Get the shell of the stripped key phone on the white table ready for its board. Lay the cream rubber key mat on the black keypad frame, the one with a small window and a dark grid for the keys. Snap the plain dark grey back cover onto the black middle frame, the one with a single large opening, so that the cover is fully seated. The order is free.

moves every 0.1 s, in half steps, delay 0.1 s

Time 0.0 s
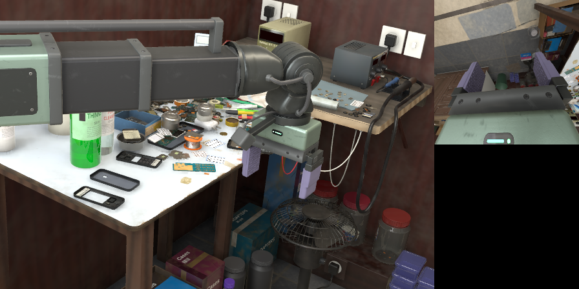C526 R533622478500600500417500556094e510574469

hold
R496500509501496502500
R489500525501488502496
R478500551502476503500
R467500576504464507497
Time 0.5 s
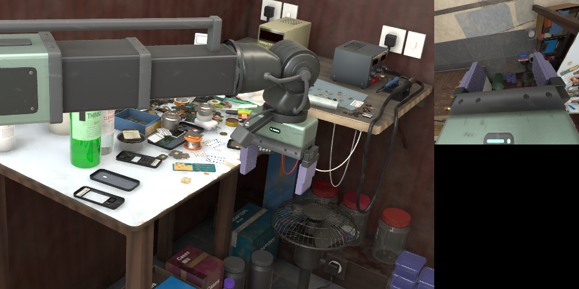C526 R531622482499600501414499551090e509574471

R460500589505456509500
R456498593508452510497
R453498597508452510500
R451498598508452510497
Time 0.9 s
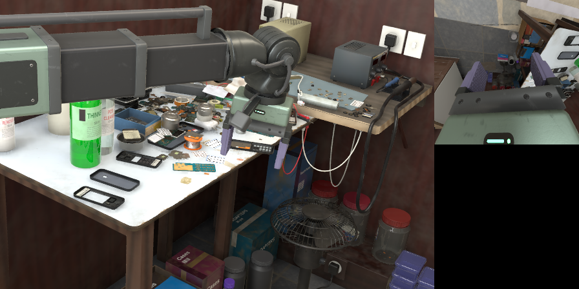C526 R522622502492600503402491518084e505574486

R453498597508452510500
R454496594508452510497
R452496595509452511500
R451496593509452511496
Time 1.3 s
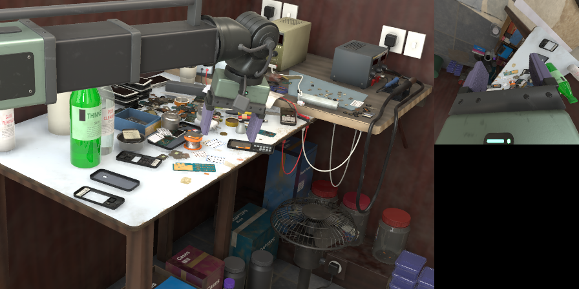C526 R511622523484599503403485481078e500574504

R452498591510452510500
R454496590510454510497
R454496590509454511500
R454494590510454510497
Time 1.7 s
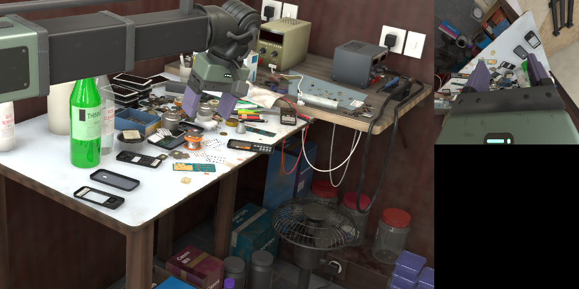C526 R501621544475597502418480446071e496574523

R455494584510458510500
R458494581510460510500
R466496567509466509500
R477498545507478508500
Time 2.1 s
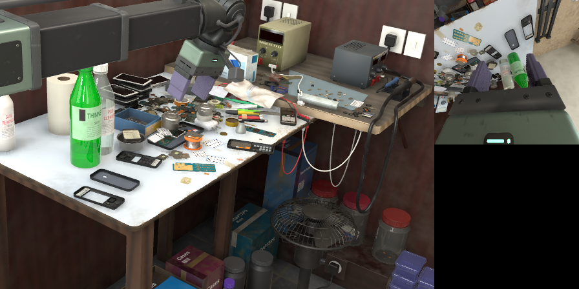C526 R491620562468595500442480421068e491573541

R488498523503488505500
hold
hold
hold
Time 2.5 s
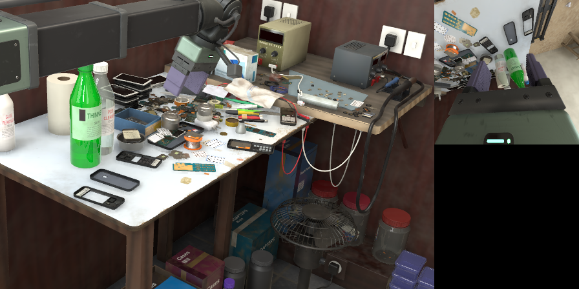C526 R489619567465594498449479416068e490574548

B500505500
B500516500
B500526500
B500526500
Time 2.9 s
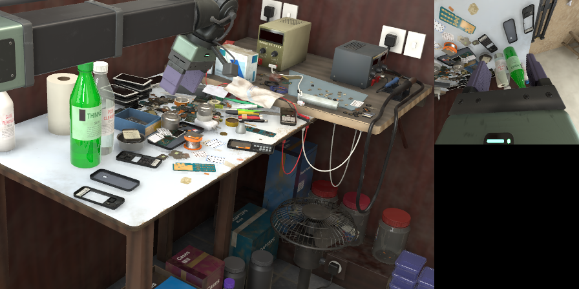C526 R485619569465594499449480417068e488574549

B500515500
R502500499
hold
hold
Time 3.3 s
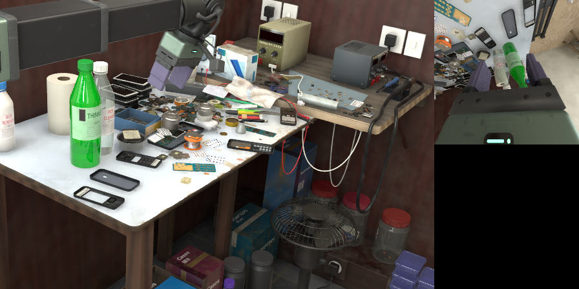C526 R480619572465594499449480417068e482574554

hold
hold
R492498514501492502497
R482498530505484504495
R470496553508474507500
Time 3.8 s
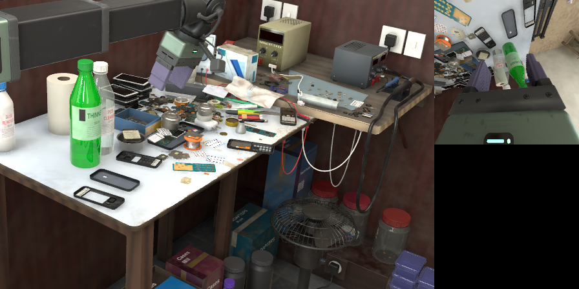C526 R480619573464593498451480415068e482574555

R461494570510464510500
R455492580511458512497
R453492583512456514493
R452492586514456513500
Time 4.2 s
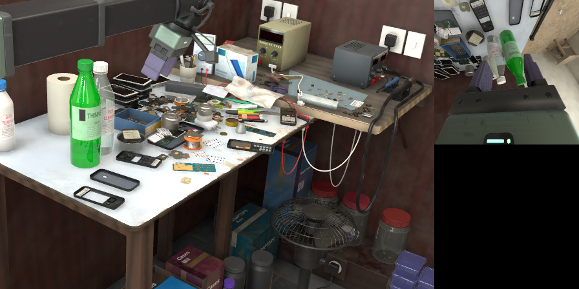C526 R472618588459591495476484404060e478574570

R454492585515458515497
R455490580513460516500
R458492573512464514500
R469494556510474510500
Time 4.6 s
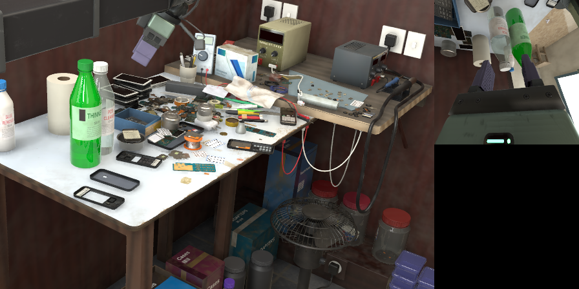C526 R461616607452587489511493401053e472574590

R481496536508484507500
R493498516505492504500
R497498504
hold
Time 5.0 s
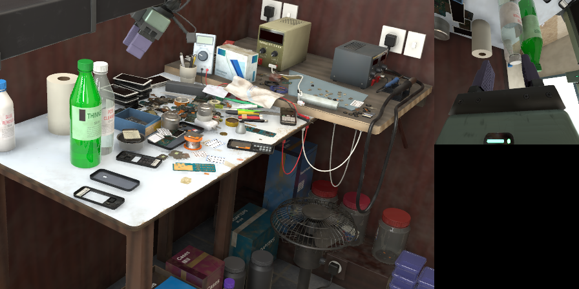C526 R456615616449585487526500403053e470574600

hold
R500502500
R500506500
R500516500e500516500
R500528500e500526500
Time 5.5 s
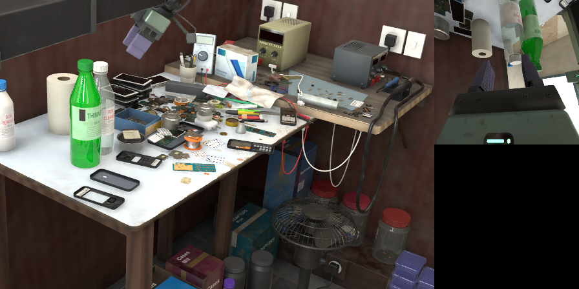C526 R456616616449585487525500403053e470574600

R500538500e500536500
R500546500e497540499
R500554500e495542498
R500558500e495542498
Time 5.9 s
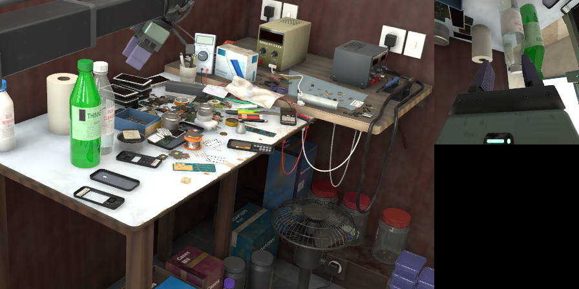C526 R456623615449585487525500403053e470582600

R500554500e497542499
R500554500e500542500
R502552499e500542500
R502552499e500542500
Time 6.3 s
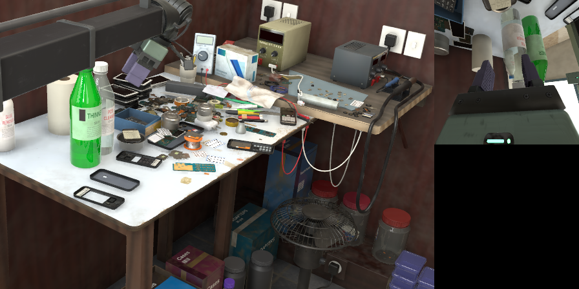C526 R456634616450586487525500403053e469592599

R500554500e498542501
R500552500e498542501
R500552500e498542501
R500554500e498542501
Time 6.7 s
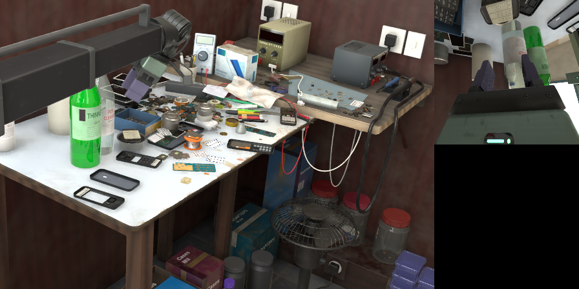C526 R456644615450586487525500403053e469602599

R500552500e498542501
R500552500e500542500
R500552500e500542500
R500550500e501542502
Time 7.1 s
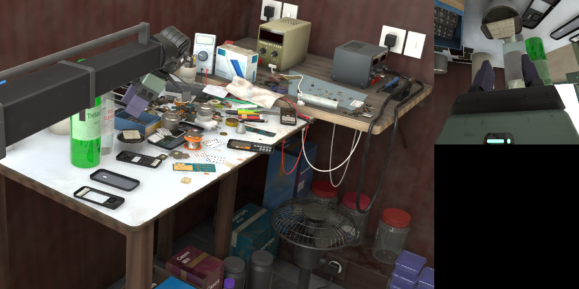C526 R456654615450586487525500403053e469612599

R500542500e504542503
R500532500e504534503
R501516502e501518502
hold
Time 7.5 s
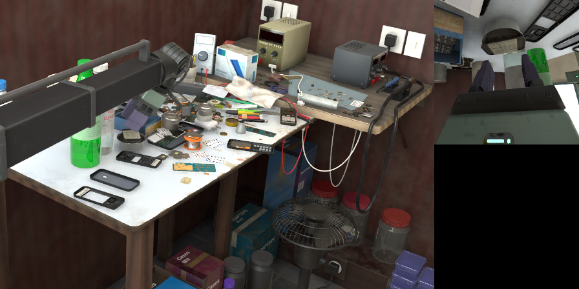C526 R456663615449585487525500403053e470621600

hold
hold
hold
R499506498502500495500
R499510498502500487500
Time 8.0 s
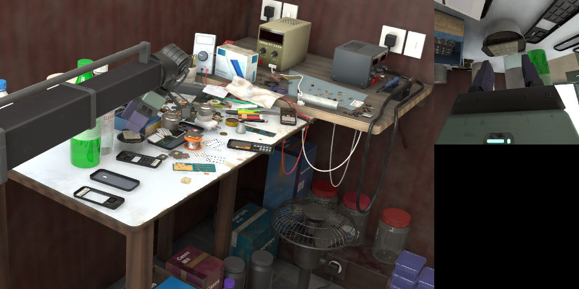C526 R456663616449585487525500403053e470622600

R500514500504500482500
R500516500504500479500
R500514500505500481500
R498512501505500484500
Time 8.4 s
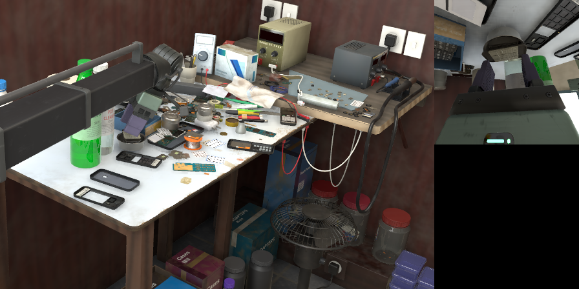C526 R456666615460591489525499403053e465622598

R498510501504500486500
R497506499503500489500
R500504500502500492500
R500504500502500492500
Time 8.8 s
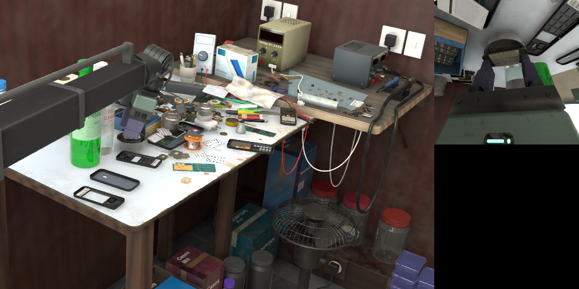C526 R456668615469595492525500403053e460622597

hold
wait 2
R500500500500500500496
hold
hold
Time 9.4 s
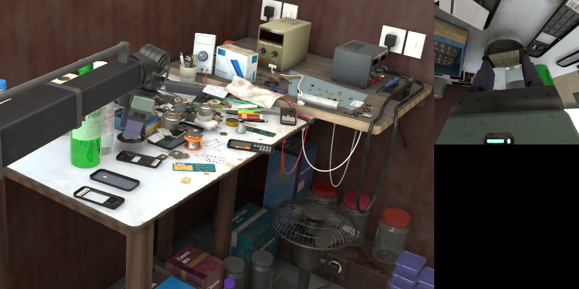C526 R456668616473596493525500403053e459622596

hold
R500500500500500500496
R500500500500500500496
R500500500500500500496
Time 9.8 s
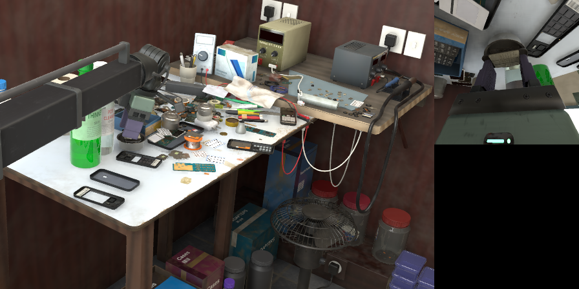C526 R456668616473596493525500403047e459622596

hold
R500498500499500503496
R500498500498500505500
R502496499497500511500
